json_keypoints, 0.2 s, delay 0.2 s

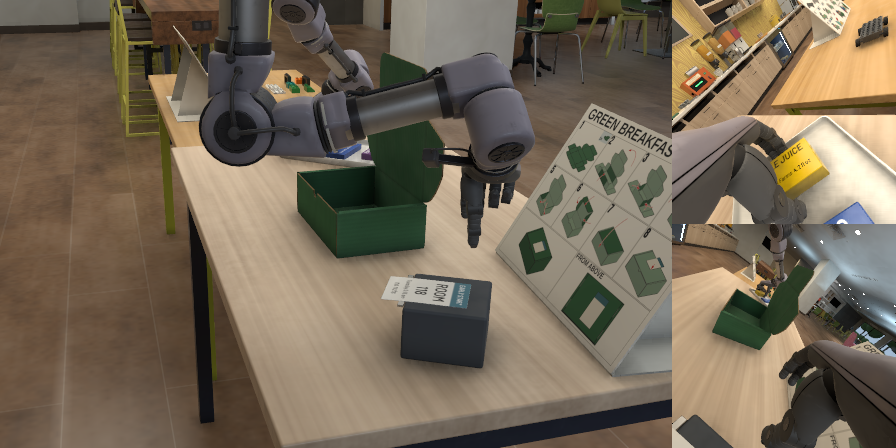R 325 -132 943, 2 17 -98, 8 98 18, 62, tips 15 8 125, 24 85 126, 5 85 126, -11 40 66, -27 37 59. L 37 754 824, 0 0 -100, 93 -36 0, 60, tips 15 -9 125, 24 -84 125, 5 -84 126, -11 -40 66, -27 -38 59. Base. Camera 166 -1214 1345, -3 94 -35, 100 4 1
{"right": {"points": [322.4, -153.2, 1060.8, 321.2, -172.7, 935.4, 327.9, -92.0, 949.8], "thumb": [14.8, 8.2, 124.5], "index": [24.0, 85.3, 125.5], "middle": [5.0, 85.5, 125.5], "ring": [-11.3, 39.7, 65.7], "little": [-27.0, 37.3, 59.4]}, "left": {"points": [36.4, 754.3, 944.0, 73.8, 739.9, 824.1, -0.6, 768.8, 824.0], "thumb": [15.3, -9.2, 124.5], "index": [23.9, -84.2, 125.3], "middle": [5.0, -84.0, 125.5], "ring": [-11.3, -39.7, 66.3], "little": [-27.1, -37.9, 59.1]}, "base": [0.0, 0.0, 0.000]}

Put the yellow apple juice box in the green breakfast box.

{"right": {"points": [322.5, -153.3, 1060.9, 321.4, -172.8, 935.5, 328.0, -92.0, 950.0], "thumb": [15.5, 8.2, 124.6], "index": [23.8, 85.5, 125.5], "middle": [5.0, 85.4, 125.7], "ring": [-11.5, 39.6, 65.8], "little": [-27.2, 37.3, 59.5]}, "left": {"points": [36.8, 754.0, 944.2, 69.0, 741.8, 824.3, 5.0, 766.6, 824.2], "thumb": [15.3, -15.0, 124.6], "index": [23.7, -77.6, 125.3], "middle": [5.0, -77.4, 125.6], "ring": [-11.2, -39.7, 66.2], "little": [-27.4, -37.8, 59.2]}, "base": [-0.1, 0.1, 0.000]}
